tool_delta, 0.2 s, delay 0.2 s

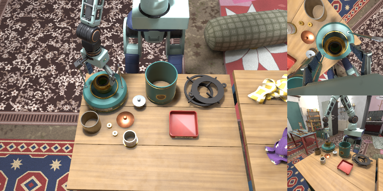R -217 970 687, 0 100 1, -86 0 52, 111. Base. Camera 1134, -2 86 52, 100 3 0

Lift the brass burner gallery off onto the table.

R499499507500500500500 B500500500
